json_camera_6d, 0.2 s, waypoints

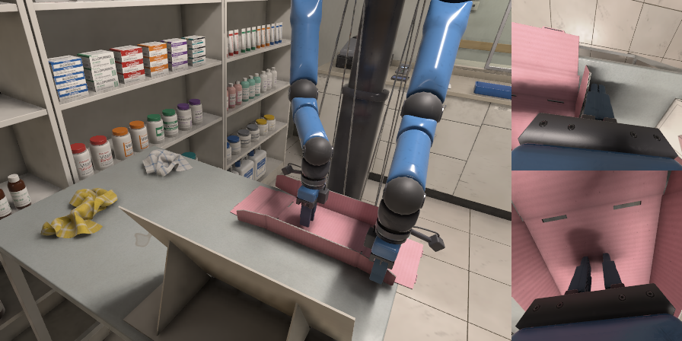R 152 143 977, -4 87 50, 50 -41 76, 24. L 282 243 766, -5 87 50, -52 40 -75, 1. Base. Camera 1439, 4 -87 -50
{"right": {"position": [0.152, 0.143, 0.977], "rotation": [-0.865, -0.283, 0.415, 0.501, -0.411, 0.762], "gripper": 0.024}, "left": {"position": [0.282, 0.243, 0.766], "rotation": [0.853, 0.294, -0.432, -0.520, 0.402, -0.753], "gripper": 0.001}, "base": [0.000, 0.000, 0.000]}

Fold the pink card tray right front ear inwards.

{"right": {"position": [0.151, 0.151, 0.984], "rotation": [-0.866, -0.285, 0.412, 0.499, -0.415, 0.761], "gripper": 0.025}, "left": {"position": [0.292, 0.238, 0.780], "rotation": [0.852, 0.295, -0.433, -0.522, 0.404, -0.751], "gripper": 0.006}, "base": [0.000, 0.000, 0.000]}
